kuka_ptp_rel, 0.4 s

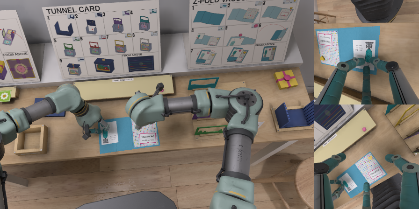R joints 78 33 -89 117 96 -116 -75, 498 -146 138, 33 -12 -93, -91 -31 -28, 103, tips 0 -63 147, 50 29 147, -50 29 147. L joints 82 19 -112 75 129 -69 3, 507 43 37, -20 -28 -94, -45 88 -17, 15, tips 0 18 149, 11 -7 147, -13 -8 148. Torso joints 415. Base. Camera 127 -97 1081, 38 -8 -92, -21 -98 0

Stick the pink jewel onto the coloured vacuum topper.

R: PTP_REL {A1 0.16, A2 0.01, A3 0.06, A4 -0.04, A5 0.23, A6 -0.04, A7 -0.05}
R: GRIP(73.0)
R: SET_thumb({thumb_x 0.0, thumb_y 10.4, thumb_z -0.4})
R: SET_index({index_x -11.5, index_y -7.0, index_z -6.0})
R: SET_middle({middle_x 11.5, middle_y -6.9, middle_z -5.9})
L: PTP_REL {A1 -0.31, A2 1.01, A3 -2.93, A4 5.22, A5 -4.14, A6 5.19, A7 2.33}
L: GRIP(9.7)
SET_torso({t1 -1.4})
